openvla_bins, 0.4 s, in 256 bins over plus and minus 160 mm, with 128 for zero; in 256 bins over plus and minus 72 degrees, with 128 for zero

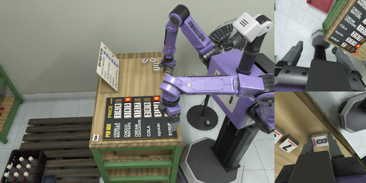R 226 -141 1759, 5 66 75, 85 37 -39, 43. L 137 120 1034, 5 66 75, -35 -69 63, 94. Base. Camera 1262, -5 -66 -75

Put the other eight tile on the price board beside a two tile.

112 126 94 126 107 105 89 128 128 128 128 128 128 255 128 128 128
